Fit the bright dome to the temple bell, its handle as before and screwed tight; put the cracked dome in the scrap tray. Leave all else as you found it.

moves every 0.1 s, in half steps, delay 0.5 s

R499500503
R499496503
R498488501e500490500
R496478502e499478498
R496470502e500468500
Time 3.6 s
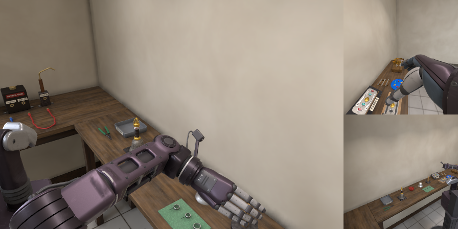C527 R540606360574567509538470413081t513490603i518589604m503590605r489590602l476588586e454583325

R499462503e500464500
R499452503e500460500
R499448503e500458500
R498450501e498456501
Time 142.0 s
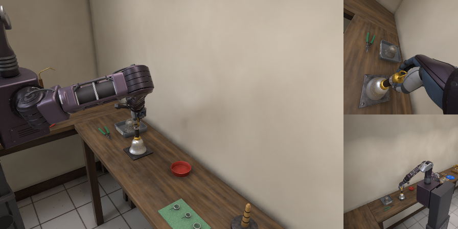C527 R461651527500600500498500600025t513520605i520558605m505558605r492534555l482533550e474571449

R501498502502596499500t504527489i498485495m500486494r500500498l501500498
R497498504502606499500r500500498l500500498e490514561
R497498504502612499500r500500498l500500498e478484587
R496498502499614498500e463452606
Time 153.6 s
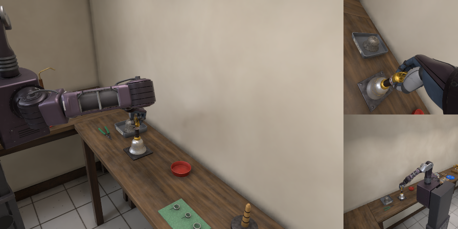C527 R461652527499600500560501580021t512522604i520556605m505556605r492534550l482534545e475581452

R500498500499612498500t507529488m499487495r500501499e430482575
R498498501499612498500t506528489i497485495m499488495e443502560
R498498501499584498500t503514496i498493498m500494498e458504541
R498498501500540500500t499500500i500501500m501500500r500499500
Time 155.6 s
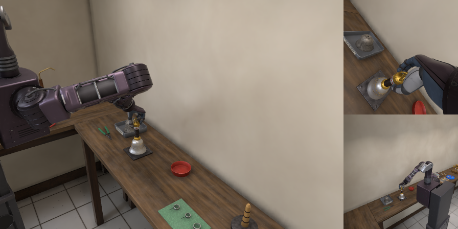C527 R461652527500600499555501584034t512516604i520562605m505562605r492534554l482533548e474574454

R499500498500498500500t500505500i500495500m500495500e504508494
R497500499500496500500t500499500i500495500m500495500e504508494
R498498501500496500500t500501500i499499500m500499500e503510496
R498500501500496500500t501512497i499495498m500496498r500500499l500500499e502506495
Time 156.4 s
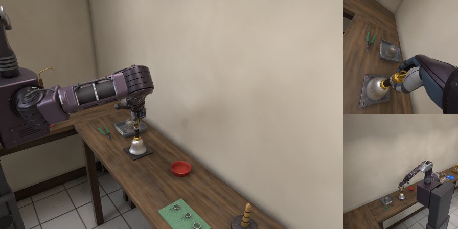C527 R461652527500600500498500600025t512519605i521557606m505557605r492534555l482533550e474572449

R499498503501606497500r500500498l500500498e495522552
R496498502500610500500r500500498l500500498e482492580
R496498502500612500500e463454606
R498498501499612498500t505527489r500500498l500500498e447438614
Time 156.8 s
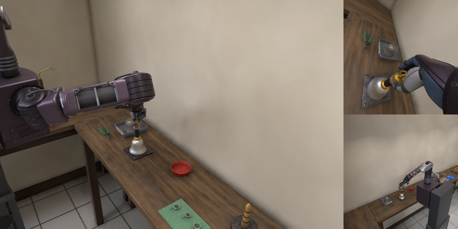C527 R461652527499600499512501599021t511523604i520556605m505557605r492534553l482533548e476578446

R498498501499612498500e431434613
R500498500499612498500e422440604
R499498498497612499500r500501499l500501499e420456591
R499498498497612499500e427476577
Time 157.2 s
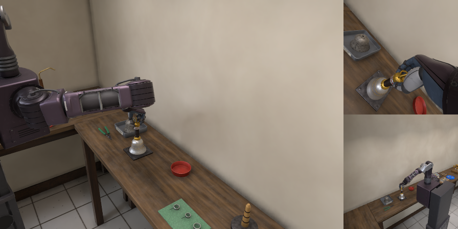C527 R461652527499600500577501564021t511523604i520556605m504556605r492533551l482533546e474583456

R498498501499610498500t504524491i498487496m501488495e433488563
R498496501502576499500t501510498i499495499m500495499e454496543
Rt500499500i500501500m500501500r500499501l500499500
R499498498500470500500t500497500i500503500m499502500
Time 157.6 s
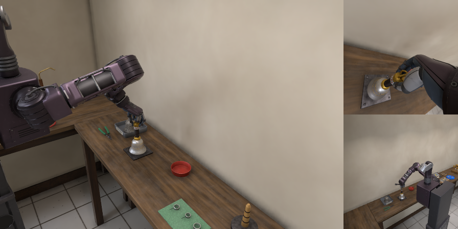C527 R461652527500600501599500487020t512523604i520556605m504556605r492533549l482533544e461570479

R497498499500420500500t501496500i500505500m499504500e514474475
R497498499500396500500t501495500i500505500m500506500r500500502l501499502e528474462
R497500499500392500500m501503500l501499504e545486446
R497500499500390500500t500498500r500500504l500500503e566508427
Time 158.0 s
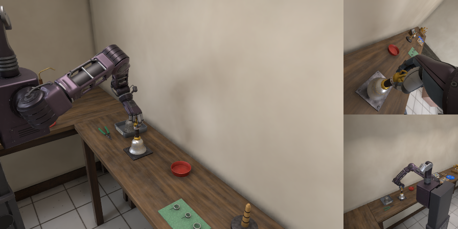C527 R461652527500600500564500423021t512522604i520556605m505556605r492534548l482534543e448566493

R497498499500392500500m501500500l500500502e567514420
R498498501500392500500t500501500l500500501e568524408
R496500502500390500500r500500502l500500501e574550389
R497500499500390500500l500500501e569566378
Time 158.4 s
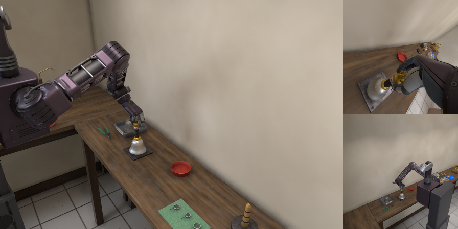C527 R461652527500600500592500460031t512518604i520561605m504561605r492533549l482533544e451562488

R501500497503392501500l500500501e549564388
R502500499501394502500r500501501l500500502e526530418
R498502501500398500500
R499498503502426499500
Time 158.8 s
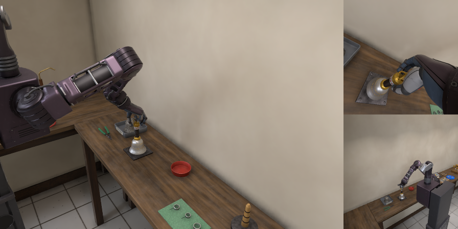C527 R461652527500600499592500540034t512516604i520562605m505562605r492533553l482533547e464565471

R502496504503466501500t500501500i500499500m500499500
R501498502501490502500t500505500i500495500m500495500
R500500500500496500500e503508496
Rt500504500i499495500m500495500
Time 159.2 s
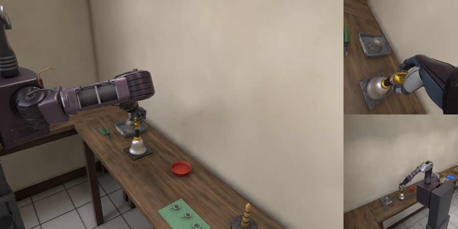C527 R461652526500600499534501594033t512516604i520562605m505562605r492533555l482533549e475575450

Rt500499500i499495500m500495500
Rt500500499i500499500m500498500
Rt501513497i499495498m500496498r500500499l501500499
Rt502525492i499491497m500492496r500500497l501500498
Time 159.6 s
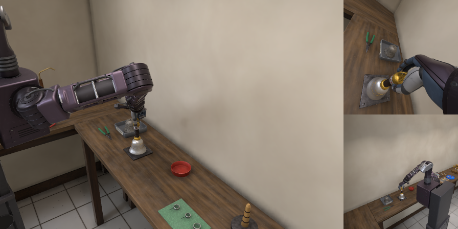C527 R461652527500600500499500600030t513518604i520561605m505561605r492534555l482533550e473570450

Rt503530489i498486496m500488495
R496500500500508500500i498486496m500488495l501500498
R494500501498544501500i498485495m499487494r499500498l500500498e513552482
R497500499500582500500r499500498
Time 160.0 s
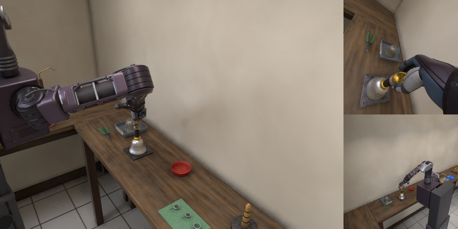C527 R461652527500600500498500600025t513519604i520556606m505556605r492534555l482533550e474571449

R502500499501602497500r500500498l500500498
R499498503501610497500e489518563
R496500504500612500500m501487495r500500498l500501498e476482590
R496500502500612500500e458452608
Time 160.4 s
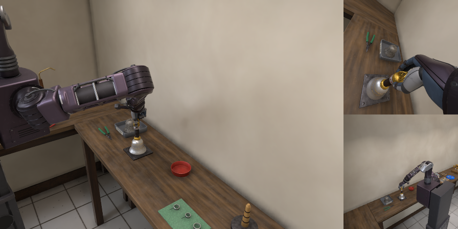C527 R461652527500600500501500600021t512523604i520556605m505556605r492534553l483533548e474572449

R498500501499612498500e441438614
R498498501499610498500t505528489r500501498l500501499e426438611
R497498499499610498500e419446601
R500498500499610498500e420464587
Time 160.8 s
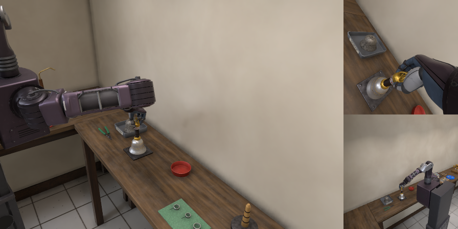C527 R461652527500600500564501576021t512523604i521556605m504555604r492534550l482533545e475582453

R498498501499612498500e435490571
R498498501500608500500t505523492i498489497m499489496r500501500e445504556
R498498501500570500500t502509498i499496499m500496499e464504536
R498498501500522500500t500499500i500501500m500501500r500499500
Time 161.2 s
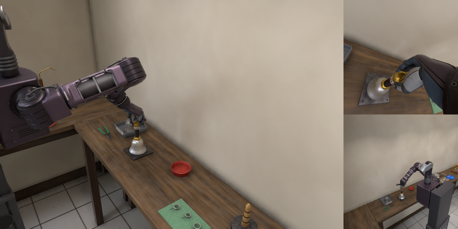C527 R461652527499600500600501504021t511523604i521556605m506556605r492534549l482534544e464570476

R499498498500466500500t499497500i500503500m500503500r500499500
R499498498500418500500t500496500i500504500m500504500e513472476
R497498499500394500500t500495500i499505500m500505500r500500502l500499503e526474462
R497500499500388500500t501496500i499503500r500499505e547488445
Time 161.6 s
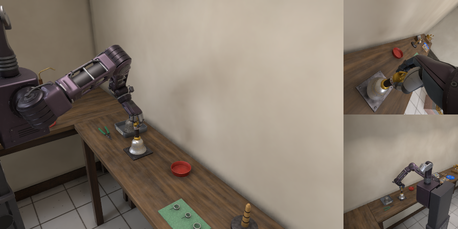C527 R461652527500600500571500430021t512522604i521556605m506556605r492535548l482534543e450566491

R497500499500390500500t501498500l501498503e568510426
R498500501500392500500t501500500l501499504e567516420
R498498501502392499500r500500502e569526405
R496498500501392502500t500501500r500500502e573550387
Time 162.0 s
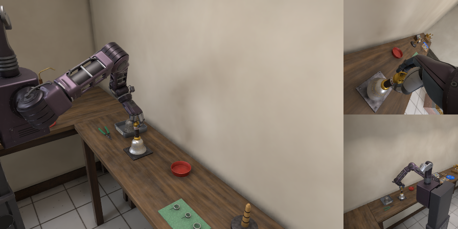C527 R461652527500600500582500443028t512519604i521559605m505559605r492534548l482534543e449563490

R497500499501392502500e564566383
R502500499502392499500r500500501l500500501e547560389
R502500499502396499500r500500501e524528423
R498502501500400500500
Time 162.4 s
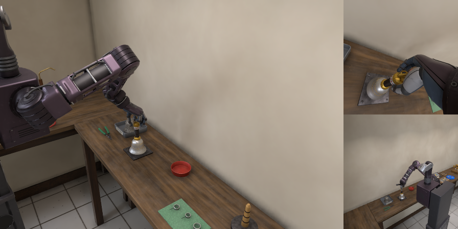C527 R461652527500600499597500523034t512516604i520562605m506563605r492533552l482532547e461564476

R499498503502430499500
R503496505503468501500t500502500i500498500m500498500
Rt500510500i500495500m500490500e499498498
R500500500500498500500t500504500m500495500
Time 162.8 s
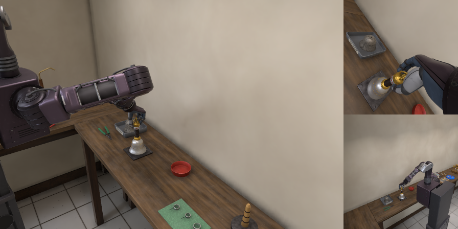C527 R461652527500600499550501587033t513516604i520562605m506563605r492533554l482532550e474575453

R497500499500496500500t500499500i500495500m500495500e504510494
Rt500497500i500495500m500500499e504508494
R498500501500498500500t500503500i500499500m500498500
R497500499500498500500t501516496i499495498m499493497r500501499l500501499e504510494
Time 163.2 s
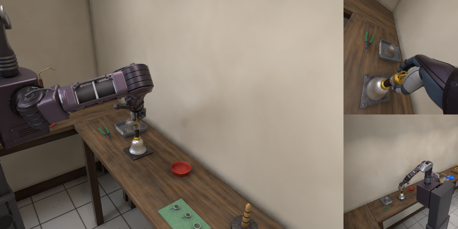C527 R461652527500600500500500600033t513517604i520562605m506562605r492533555l482532550e474570450

R495500498497522499500t502524493i498491497m499490496r500500497l500500498e512538479
R496502497497558499500t502521494i498490497m499490496l501500498e514566479
R500500500500582500500t503522493i498489497m500488496r500500498l501500498
R501498502502598499500t503525491i499487496m500487495r500500498l501500498
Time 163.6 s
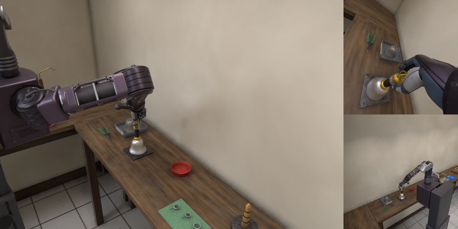C527 R461652527500600500497500600026t513518605i520556605m506557605r492533555l482532550e474572449

R497498504502608499500t503527490i499486496m500486494r500500498l500500498e489514563
R495500503502612499500r500500498l500500498e474478596
R496500502499612498500i497487496r500500498l500500498e458446613
R498498501497612499500e440432617
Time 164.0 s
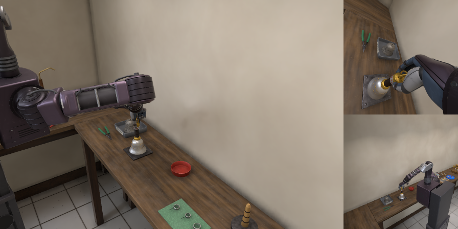C527 R461652527500600499516501599022t512522604i520556605m505556605r492533553l482533548e476579446

R497498499497612499500t506527490r499501498l500501498e429436609
R499498498499612498500e423446597
R499498498499614498500e422462586
R497498499499612498500e428480572
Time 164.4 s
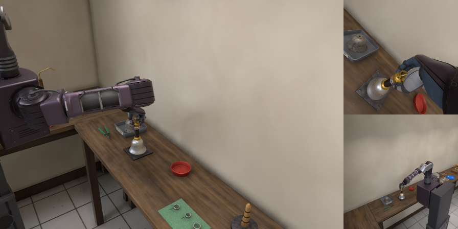C527 R461652527499600501580500559021t511522604i521554605m505556605r492533551l483533546e474582458

R497498499500602500500t504520494i499491497m500490496r500501499e438492560
R496498502500560500500t501506499i500497499m500497499r500501500
R496498502500512500500t500499500i500501500m500501500r500500501
R499498498500454500500t500497500i499503500m500503500r500499500
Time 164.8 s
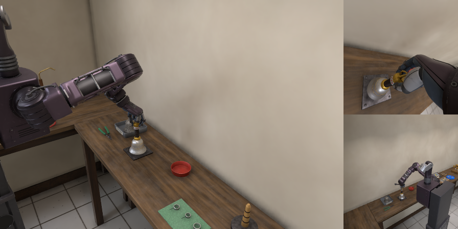C527 R461652527500600501598501480021t511522604i520555605m505556605r492534548l482534544e460569481

R499498498500410500500t500495500i499505500m500505500r500499500l500500501e513468473
R496498497500394500500t501495500i500506500m500506500r500499502l500499502e530474458
R496500497498392501500t501497500i500504500m500503500r500500505l500499504e551492441
R497500499500392500500t501500500r500500505e566512427
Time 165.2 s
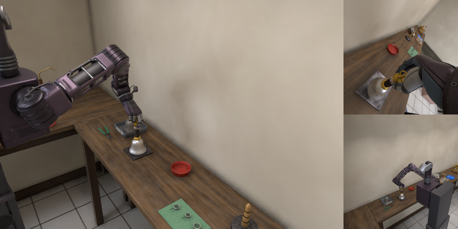C527 R461652527500600500563500423022t511521604i520555605m505556605r492535548l482534543e448567493

R498500501502390499500r500500503e566516418
R498498501500392500500r500500502l500500501e570530403
R496498502500392500500r500500502l500500501e574556385
R500500500501392502500l500500501e564568378
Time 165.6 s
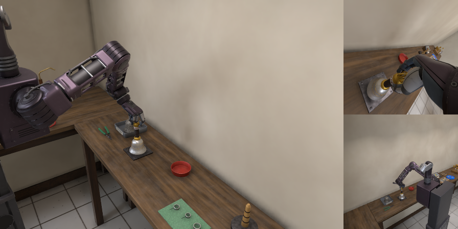C527 R461652527500600500594500466032t511516605i520560605m505562605r492534549l482533544e451562487

R502500499501392502500l501500501e543556394
R500500500502396499500l501500501
R496500502502402499500l500500501
R499498503503436501500l500500501
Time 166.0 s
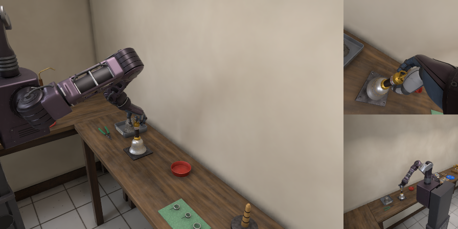C527 R461652527500600499589500546034t512516605i520562605m505563605r492533553l482533548e466566470

R502496504503476501500t500505500i500496500m500495500e496486502
R503498501500494500500i500495500
R502500499500498500500t500505500i500495500m500495500e504510494
R497500499500498500500t500505500i500495500m500495500
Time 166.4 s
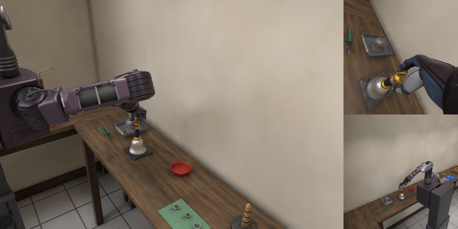C527 R461652527500600499529501596034t512516605i520562605m505563605r492534555l482533549e475575450

Rt500500499i501500500m500495500
Rt501510497i500495498m500496498
Rt502521493i499490497m500492496r500500498l500500498
Rt502523493i498489497m499491496l501500498
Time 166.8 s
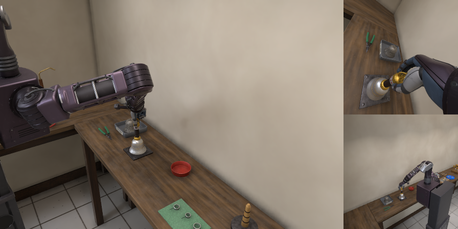C527 R461652527500600500499500600027t512519605i520559605m505559605r492534555l482533550e474570450

Rt502520494i498491498r500500497
R496500500498520501500t502521493i498490497l501501498e508530489
R496502500497560499500i498489497m500490496r500500498
R500500500499592498500t504523492i498488497m500489496r500500498l500500498
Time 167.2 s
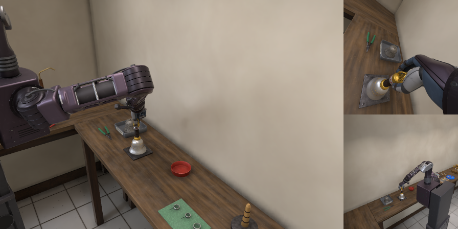C527 R461652527500600500498500600023t513521604i520556605m505556605r492534555l482533550e474571449

R501498502502608499500t504525491i498487496m500488495r500500498l500500498
R496500502502610499500t504527489i498486495m500487494r500500498e488512566
R495500503502610499500r500500498l500500498e469472598
R496500502499612498500r500501498l500501498e450442614
R498498501497610499500e434434614
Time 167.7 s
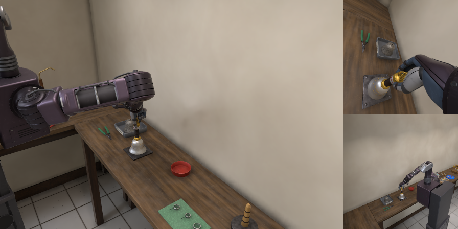C527 R461652527500600499518501598021t511523604i520556605m504556605r492534552l483533547e475577447

R498498501497610499500e425440605
R500498500499612498500e417450597
R500498500499612498500r499501499l500501499e426472580
R498498501499612498500e440498563
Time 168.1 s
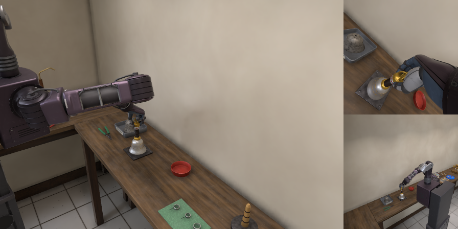C527 R461652527499600501584500555021t512523604i520556605m504555605r492533549l482533545e473579461

R498498501500594500500t502517495i499491498m500492497e452502546
R498498501500554500500t500503500i500499500m500499500r501499501l500499501
R497498499500502500500t500498500i500502500m500502500
R499498498500444500500t500497500i500504500m500503500
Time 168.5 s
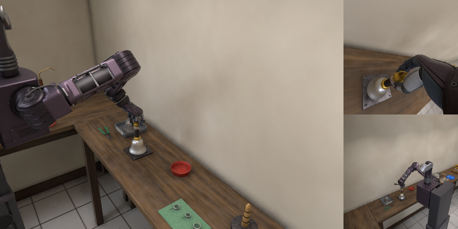C527 R461652527500600500597500476021t512523604i520556605m504555605r492534548l482534543e458567483

R499498498500404500500t501496500i500504500m500504500e516466470
R497498499500392500500i500502500m500503500e537478453
R497500499500392500500e561500434
R497500499500392500500t500498500r499500503l500500501e569514423
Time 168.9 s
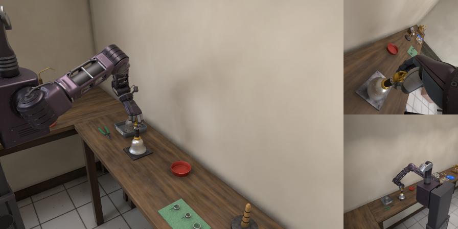C527 R461652527500600500563500422022t512522604i520557605m504556605r492535547l482535543e448567493

R498500501503392501500t500499500i500501500m501501500l501499504e565516416
R496500502503392501500r500499503e569534401
R496498500500392500500r500500504e572558384
R500498500500390500500i500501500e561568380
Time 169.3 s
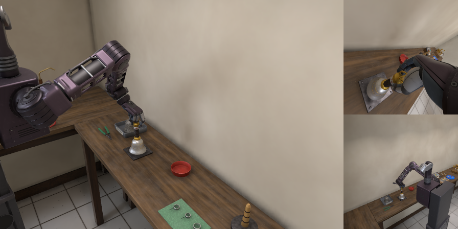C527 R461652527500600500595500470031t512518604i520561605m504560605r492534548l482534543e452562487

R502500499502392499500r500501503l500500501e538550401
R500502500500396500500r500500502l500500501
R498500501501408502500l500500501
R500496504503446501500l500500501
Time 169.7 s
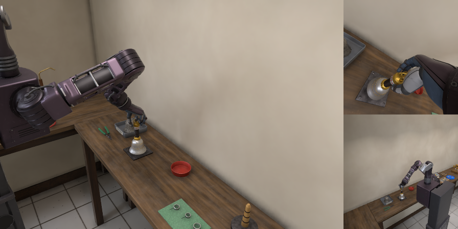C527 R461652527499600500587501549033t512516604i520561605m505561605r492534551l482533547e466566469

R502496504502480499500t500505500i500493500m500495500l500500502e498494501
R500500500500494500500i500490500
Rt500505500i500495500m500495500
R498500501500498500500t500499500i499500500m500495500e503508496
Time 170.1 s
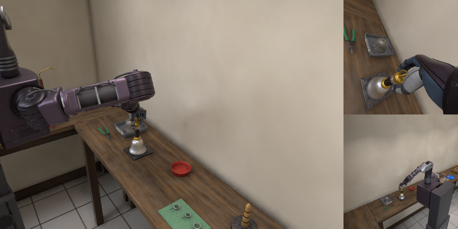C527 R461653526500600499524501597033t512516604i520562605m505562605r492534555l482533548e475574450

R498500501500496500500t500502500i499498500m500499500e504512494
R497500499500496500500t501514497i499491498m500495498r500500498l500500499e504512494
R497500499500504500500t502524492i499487496m500491496l500500498e505516488
R496502500498536501500t502521493m500492496r500500497l501500498e513552478
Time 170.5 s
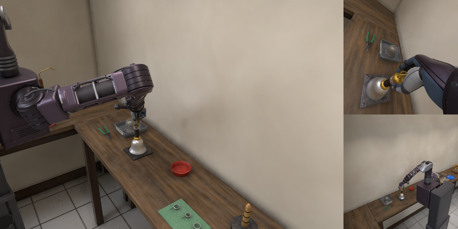C527 R461652527500600500499500600026t513519604i520557605m505558605r492534556l482533550e474571450

R497500499497570499500t502521493i498487496m499490496l501500498
R500498500501590497500t504524492i498486496m499489496r500500498l501500498
R498500501502604499500t505526490i498485495m499488495r500500498l500500498
R496500502502610499500t506529489i497484495m500487495r500500498l500500498e487504572
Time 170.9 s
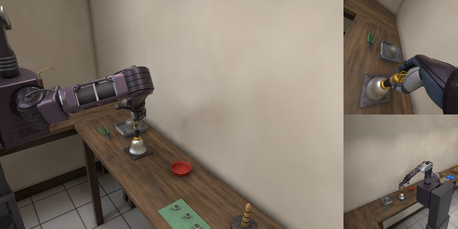C527 R461652527500600500496500600024t513520605i520556606m505556605r492534555l482533550e474572449

R496498502500612500500i497484494r500500498l500500498e470466600
R496498502499614498500i497483494r500500498e451440616
R496500502499614498500r500501498l500500498e434430618
R497498499499610498500e424438607
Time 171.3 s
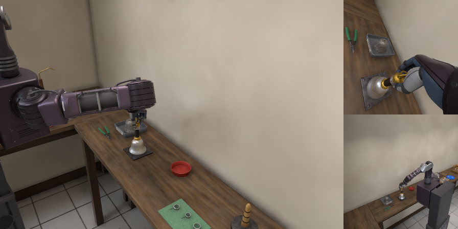C527 R461652527500600499539501592022t511521604i520555605m505556605r492534552l483533547e476582448

R497498499497612499500e423454592
R498498501497612499500e426472580
R498498501499612498500r499501499l500501499e429484569
R498498501502590499500t503516496i499492498m499493498r500500499l500501500e446492549
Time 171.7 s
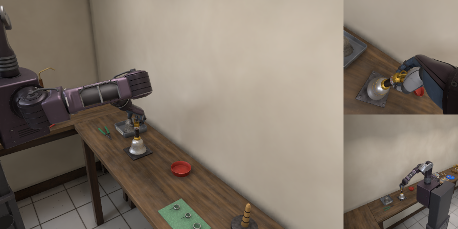C527 R461652527499600500594501533021t512521604i520555605m506555605r492533550l482533545e470578467

R496498502502546499500t500501500i500501500m500500501r500499500l500500501
R498498501500488500500t500498500i500502500m500502500r500500501l500499501
R499498498498434501500t500496500i500504500m500504500l500499500e509478482
R498498501500402500500t500495499i500506499m500506499r500500502l500500501e520470468
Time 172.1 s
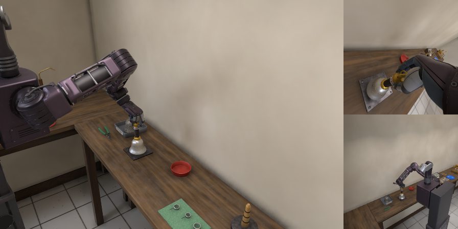C527 R461652527500600500588500453021t512521604i520555605m506555605r492534548l482533544e455568487

R497498499500390500500t501496500m500505500r500499504l501500503e538478452
R497500499500390500500t501499500i499503500m500502500e561502434
R498500501502392499500r500500503l500500501e568514421
R498500501502392499500r500501503l500500501e567520411
